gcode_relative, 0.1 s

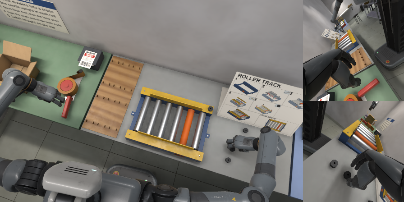R 397 -563 54, 0 -1 -100, 16 99 -1, 39, tips 16 19 123, 26 74 125, 6 74 125, -13 40 66. L 400 382 210, 1 0 -100, 0 100 0, 43, tips 17 -17 124, 26 -76 125, 6 -76 125, -13 -40 66. Base. Camera 121 -177 1221, 35 8 -93, 21 -98 -1

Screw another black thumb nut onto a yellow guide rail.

T1 G91 G1 X0.0 Y0.9 Z-9.8 A0.0 B0.0 C0.0 S26.4
T1 M100 (thumb) 0.0 5.0 0.0
T1 M100 (index) -1.0 -5.0 0.0
T1 M100 (middle) 0.0 -6.0 0.0
T2 G91 G1 X0.0 Y0.0 Z0.0 A0.0 B0.0 C0.0 S42.9
